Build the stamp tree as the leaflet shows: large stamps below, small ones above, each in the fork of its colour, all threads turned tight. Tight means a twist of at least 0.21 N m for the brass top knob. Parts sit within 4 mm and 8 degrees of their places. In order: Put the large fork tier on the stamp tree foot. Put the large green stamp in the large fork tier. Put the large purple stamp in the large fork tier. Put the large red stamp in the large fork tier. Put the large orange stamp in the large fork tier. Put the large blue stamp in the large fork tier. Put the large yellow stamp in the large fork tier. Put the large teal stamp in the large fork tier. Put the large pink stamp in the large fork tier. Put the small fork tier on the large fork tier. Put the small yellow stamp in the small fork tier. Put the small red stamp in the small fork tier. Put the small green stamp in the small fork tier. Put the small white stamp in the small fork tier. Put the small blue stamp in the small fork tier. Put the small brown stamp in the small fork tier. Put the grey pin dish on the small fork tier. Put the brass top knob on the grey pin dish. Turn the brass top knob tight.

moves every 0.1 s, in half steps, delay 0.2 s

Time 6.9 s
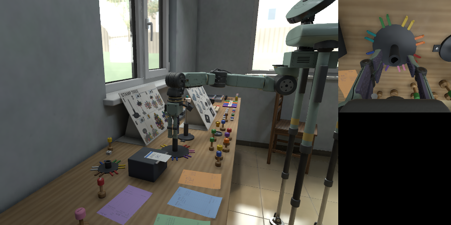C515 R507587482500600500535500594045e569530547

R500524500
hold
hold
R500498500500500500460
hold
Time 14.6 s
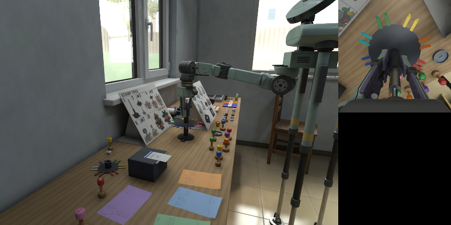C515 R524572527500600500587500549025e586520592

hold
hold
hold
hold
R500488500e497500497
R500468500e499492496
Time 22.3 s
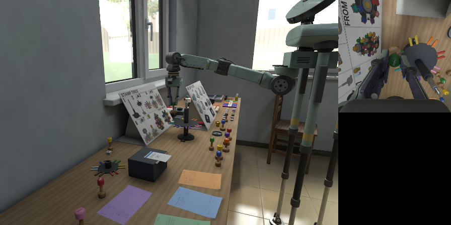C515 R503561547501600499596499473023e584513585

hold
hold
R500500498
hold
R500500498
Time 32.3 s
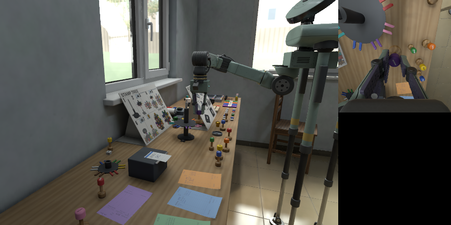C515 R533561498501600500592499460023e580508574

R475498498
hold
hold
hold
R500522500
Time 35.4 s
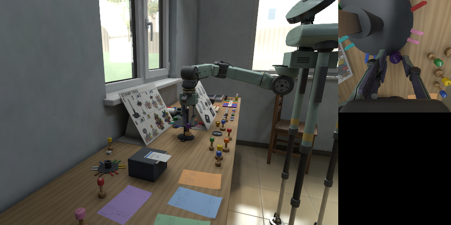C515 R526576508500600500592500460034e580516580

R539480509
R559494512500500500505
R582504516
R599510518500500498504
R604516519e538504554
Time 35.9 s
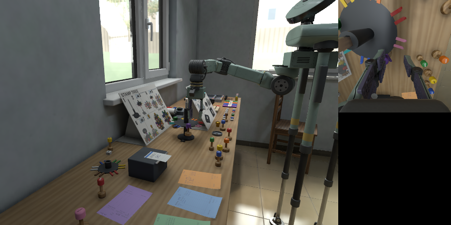C515 R542572511499600500592501460040e586512589

R606520521500500498504
R607520523
R604520521501500498503
R602520520
R589518517500500498500
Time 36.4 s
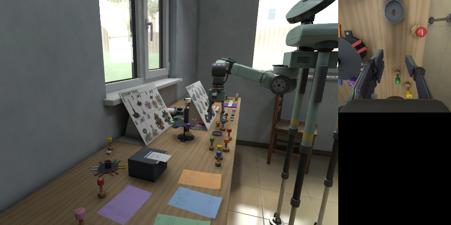C515 R571577517499600500592501460049e597511602

R569514514
R541510508
R517504502
R502500500500500498503
R500500500500500500503
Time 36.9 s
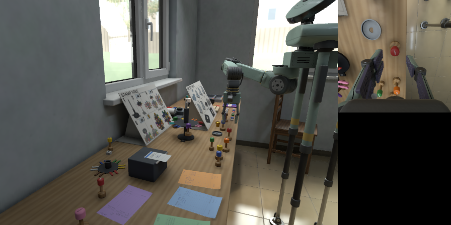C515 R583579520500600500592500460049e604511608

R500500500500500500503
R500500500
hold
hold
R500516500500500500492
R498532500500500500487
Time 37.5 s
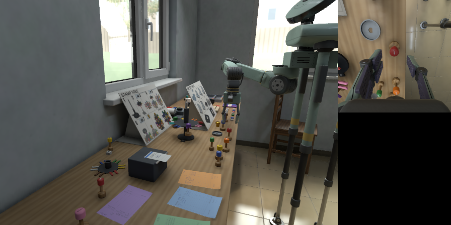C515 R583579520500600500592500460052e604512608

R498544500
R500546500
R500540500
R500530500
R500516500
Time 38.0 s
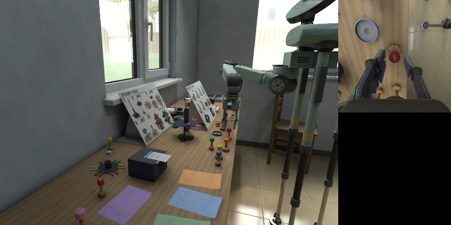C515 R583590520500600500592500460039e602516608

hold
R500500500
R500500500500500500461
hold
hold
hold
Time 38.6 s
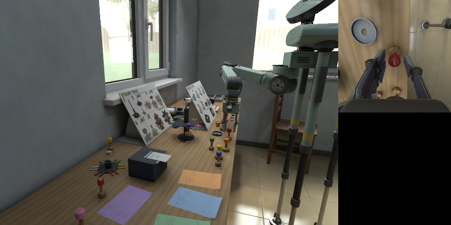C515 R583592520500600500592500460036e601517608

hold
hold
hold
hold
R500496500
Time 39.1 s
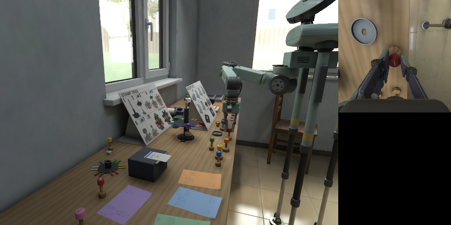C515 R583592520500600500592500460023e601517608

R500478500
R500456500
R500436502
R498426500e513470501
R494432501e508478498
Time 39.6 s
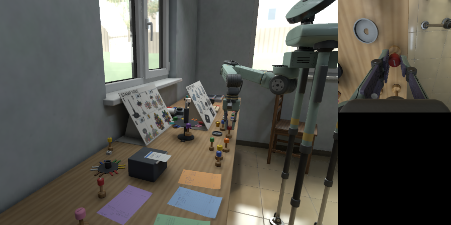C515 R583585520500600500592500460023e603513608

R490444502
R483454504
R475458508
R468464510
R462472512
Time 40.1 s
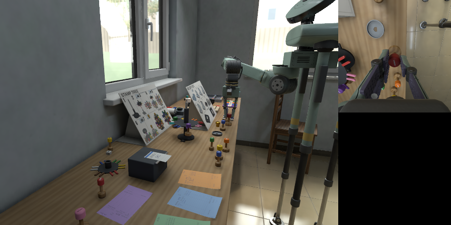C515 R579568521500600499592500460023e605508608

R454478514
R446484516
R431488519
R419490522
R431492521
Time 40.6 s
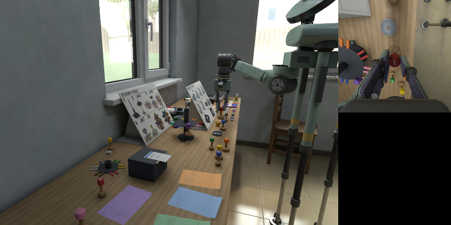C515 R568562524500600499592500460023e604507607

R450494515
R475496508
R492500502
R500500500
hold
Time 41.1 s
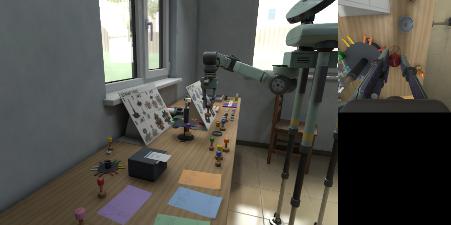C515 R554561528500600500592500460023e602508605

R500504500
R498522500
R497542503
R497556503
R495562503
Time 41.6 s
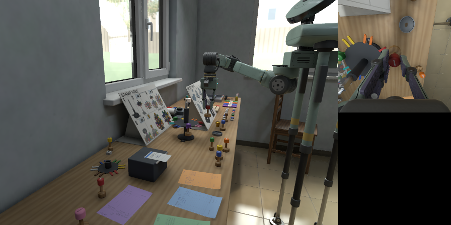C515 R554564528500600500592500460023e601510605

R488548501
R479532499
R473518499
R470514497
R472512495
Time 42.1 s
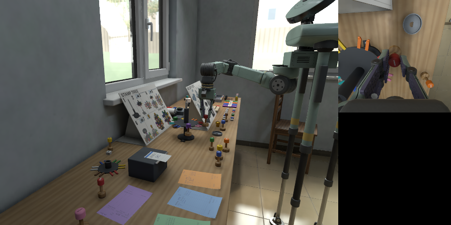C515 R550576529500600500592500460023e599516605

R474514494
R481516497
R489516499
R496510499
hold
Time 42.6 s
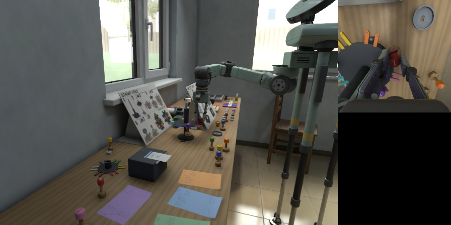C515 R544580528500600500592500460023e595518602

hold
R500500500500500500511
hold
hold
hold
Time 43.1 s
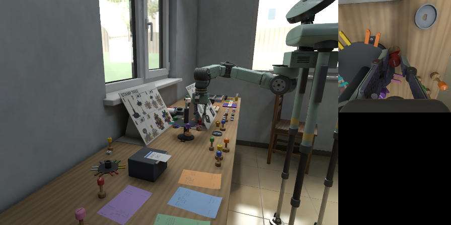C515 R543581528500600500592500460027e595518602

R500496500
R500480500
R500464498
R503458495
R505464488500500500503
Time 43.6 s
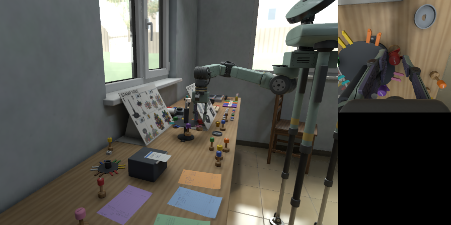C515 R543577527500600500592500460034e595516602

R511476479
R519490468502500500504
R529502450
R537510433500500500504
R544516421
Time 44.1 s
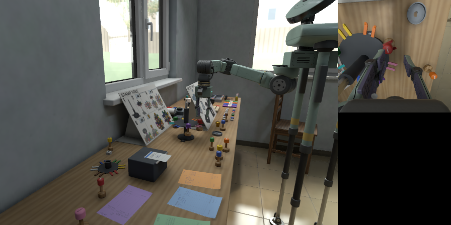C515 R548572520500600500592500460039e593512598

R549518416500500500504
R550516413e463504450
R549516416498500500504
R549516416
R544514421
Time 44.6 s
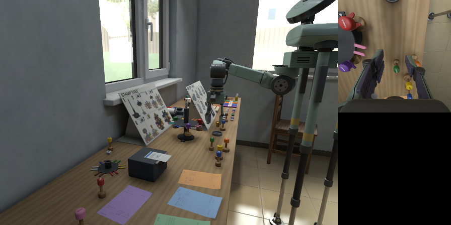C515 R561576498499600500592501460049e584512585

R536512437500500498500
R523508459
R511504479
R504502493
hold
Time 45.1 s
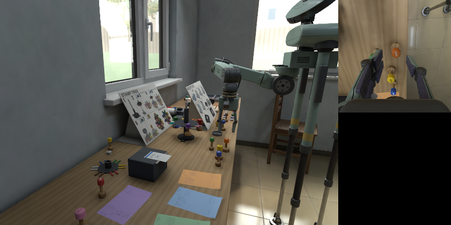C515 R569579483500600500592500460050e578512573

hold
R500514500500500500494
R500532500500500500489
R500544500
R500546500
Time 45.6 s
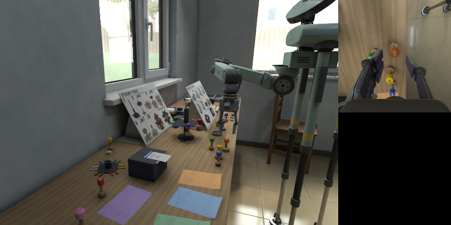C515 R569583483500600500592500460043e577514573

R500538500
R500530500
R500516500
hold
R500500500
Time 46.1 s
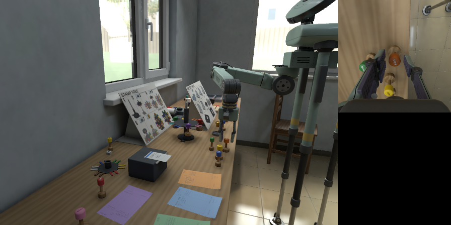C515 R569592483500600500592500460039e576518572

R500500500500500500461
hold
hold
hold
hold
hold
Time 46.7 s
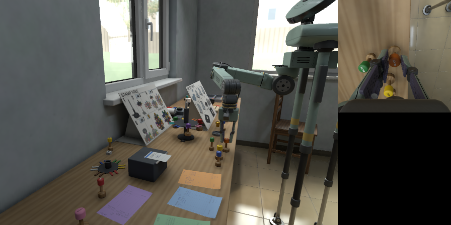C515 R569592483500600500592500460024e576518572

hold
hold
R500488500
R500466500
R500442500
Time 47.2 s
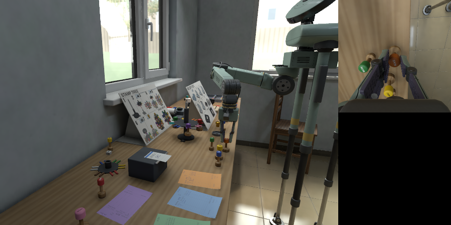C515 R569590483500600500592500460023e576518572

R500426500
R499426504500498500500
R496434509
R494448516500496500500
R492458525500494500500
